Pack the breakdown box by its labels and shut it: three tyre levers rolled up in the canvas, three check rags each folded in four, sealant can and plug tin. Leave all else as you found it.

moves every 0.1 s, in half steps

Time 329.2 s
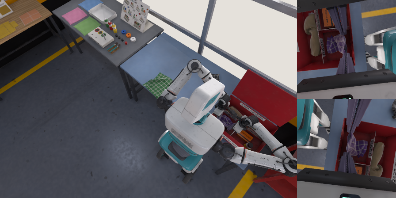C561 R633840364482597519571500570003e670763281 L616836382510599490428500430003e560735434

hold
R498486498 L498492498
R496472496 L496486496
R496466496 L496482496e492486494
R496466494 L496482496
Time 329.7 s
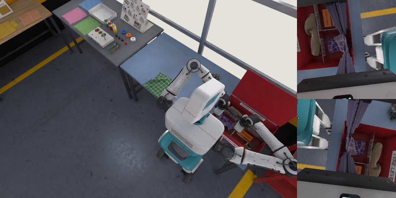C561 R633836363482597519571500570003e669762280 L615834381510599490428500430003e559733433

R496466496 L496484496
R496470496 L496486496
R498480498 L496490498
hold
hold
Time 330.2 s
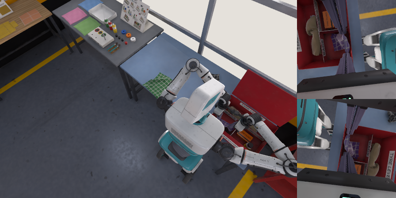C561 R632829362482597519571500570003e669761279 L614830380510599490428500430003e558732433

hold
hold
R500512496498500498500e500494502 L500514498
R500524494 L500526494
R502536492498500498500 L500538490
R502546490496500498500 L502544490498500502500
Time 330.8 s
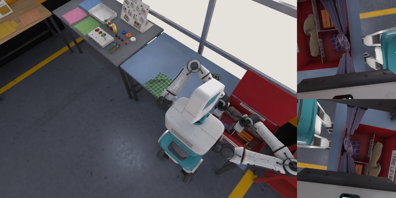C561 R632834361483597517571500570003e669761280 L614835379510599490428500430003e560734432

R502548492496500498500 L510544498494500506500
R504548496494500498500 L520538509490500508500e520540511
R512542506490500504500 L527532517488500510500e519548517
R520536513486500510500 L529528521486500512500
R527532519486500514500 L527528523486500514500
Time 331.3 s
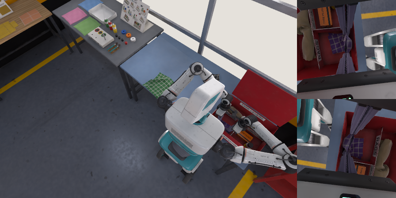C561 R634846362480598509571508570003e672763286 L620845381500598481429487431003e566747436

R527530521487502516500 L527530525488498512500
R525530521486500514500 L525532523488498512500
R523532521486500512500 L523532521488500512500
R523532521486500512500 L523534523488500510500
R523532521486500512500 L521536521488500510500
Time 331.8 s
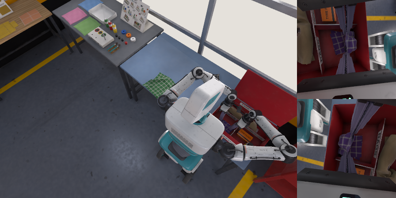C561 R641855367466594496569528567003e674767300 L626854388488594469432470433003e570764438

R521536521488500512500e504518552 L519538519490500508500
R519538519490500510500e502520546 L519540517492500506500
R517538515492500506500e499518540 L515540516494500506500
R512534512494500506500 L512536512496500506500
R510526510496500504500 L510528510498500504500
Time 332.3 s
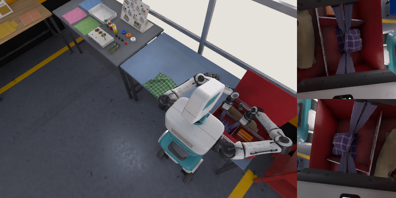C561 R646865372457590487565540564003e675772313 L631865392481590462435459436003e575778434

R508520508496500502500 L508520508498500502500
R504512504 L504510504
hold
hold
R500498500
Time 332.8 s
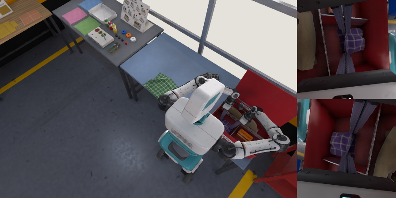C561 R647868373456589486565542564003e675774315 L632867393480590461435458437003e576781432

hold
hold
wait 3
R504500504 L504502504
R508500508 L506504506
R506502506500500502500
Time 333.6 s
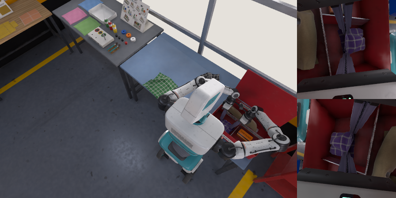C561 R648868374457589486565542564003e674775316 L633868394480590461435458437003e576781431

hold
hold
hold
R500498500500500500525 L500502500500500502525
hold
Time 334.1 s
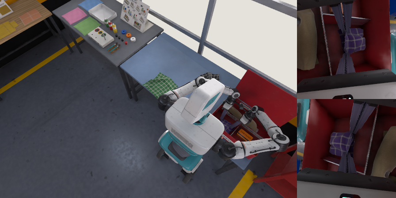C561 R648868374456589486565542564003e674775316 L633868394480590461435458437003e576782431

R500500500
hold
hold
hold
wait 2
R508488508 L506486508e500490498
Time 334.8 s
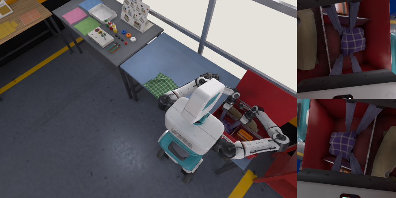C561 R648868374456589486565542564028e674775316 L633868394479590461435458437028e576782431

R514472514 L514470514500500498500e506484496
R519456519502500496500 L517454517502500496500e500466502
R517446517506500494500 L513442520506500494500
R512440514510500490500 L505436518512500490500
R508438508514500486500 L496434510514500486500
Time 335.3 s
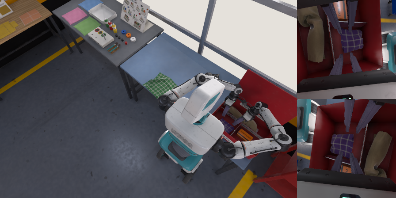C561 R652858378459590489566538565028e674769315 L636857398483592464434462435028e575771433

R504436506515500483500 L490434508515500483500
R502434504517500483500e497458456 L488434508515500483500
R502436504517500483500 L488434508515500483500
R500438502515500483500 L490436506516500485500e466428507
R500452502512500488500 L492450504512500490500e476444499
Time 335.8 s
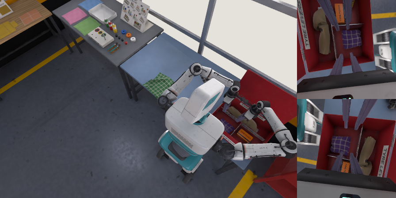C561 R653838380476597505571514569028e673759302 L633837401500598480429486431028e565751439

R502466502508500492500 L494466504508500492500
R502484502 L498484504504500496500
R500496500502500500500
hold
R500500500
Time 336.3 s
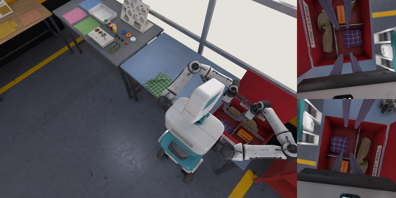C561 R653834380480597509571508570028e673757299 L632832401504599484429492430028e562746439

R498500502500500500508 L496500500500500500518
R492498502504500504500 L480500513502500500500
R486496504508500508500 L461500527504500500500
R480494507512502512500 L441500540506500500500e447478532
R476492511518502513500 L426500550506500498500e433472536
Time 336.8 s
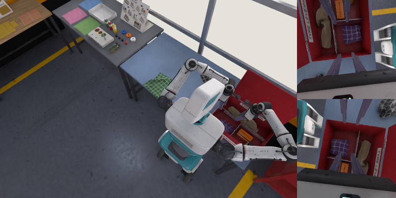C561 R651833381475596515571508570036e673759296 L624833407504599487429494430046e556743444

R474492511521500515500 L420500553506500498500e423474539
R474492511519500515500 L418500553508500500500e423480535
R474492511519502515500 L420502555508500500500e423486531
R474490511519502515500 L420504553506502502500e421490529
R474490509519500515500 L418512551504502502500e423498525
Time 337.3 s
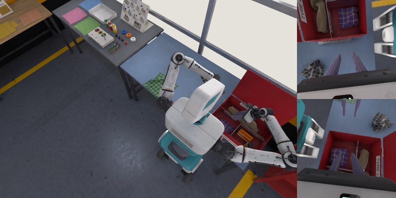C561 R644831384463588531571505570036e672764287 L604833420507599493429500430046e533738454

R474490511521500515500 L418522549504500502500e425504523
R474490511521502515500 L420526547504500504500e425514523
R474490509519502515500 L417526545502502504500e421536527
R476490509519500515500 L417526545502502504500e411554531
R474488511519500515500 L417528545e409560523
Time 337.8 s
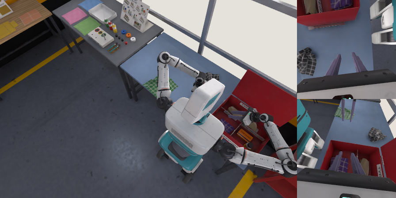C561 R637828387451573548571502570036e670769280 L580839435505600495428500431046e510745461

R474490511519502515500 L419530545502502504500e410562513
R474490509519502515500 L419528545504502504500e408566503
R468490511519500515500 L419528545e406566493
R465490517519500517500 L417528545502500504500e407560483
R459492521519500517500 L417528545502500504500e411554473
